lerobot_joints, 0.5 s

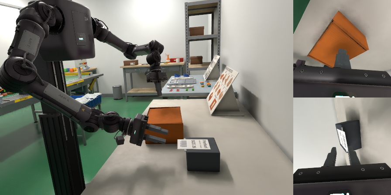R joints 15 48 -69 83 41 -12 -26, 563 -271 906, 96 6 -28, -29 10 -95, 30. L joints 45 41 -55 98 -73 -25 80, 488 107 984, 17 -32 -93, 74 66 -9, 0. Torso joints 883. Base. Camera 676 -937 1224, -24 94 -23, 97 23 -7
{"right_j1.pos": 15.0, "right_j2.pos": 48.0, "right_j3.pos": -69.1, "right_j4.pos": 82.7, "right_j5.pos": 41.1, "right_j6.pos": -12.0, "right_j7.pos": -26.4, "right_grip.pos": 27, "left_j1.pos": 44.6, "left_j2.pos": 41.3, "left_j3.pos": -55.4, "left_j4.pos": 98.3, "left_j5.pos": -73.0, "left_j6.pos": -24.9, "left_j7.pos": 80.0, "left_grip.pos": 0, "t1.pos": 883.0, "forward.pos": 0.0, "left.pos": 0.0, "turn_left.pos": 0.0}

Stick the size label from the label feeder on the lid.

{"right_j1.pos": 18.8, "right_j2.pos": 34.1, "right_j3.pos": -69.8, "right_j4.pos": 58.8, "right_j5.pos": 46.3, "right_j6.pos": 2.1, "right_j7.pos": -28.8, "right_grip.pos": 27, "left_j1.pos": 44.6, "left_j2.pos": 41.3, "left_j3.pos": -55.4, "left_j4.pos": 98.4, "left_j5.pos": -73.0, "left_j6.pos": -24.9, "left_j7.pos": 80.0, "left_grip.pos": 0, "t1.pos": 883.0, "forward.pos": -0.2, "left.pos": 0.0, "turn_left.pos": 0.0}
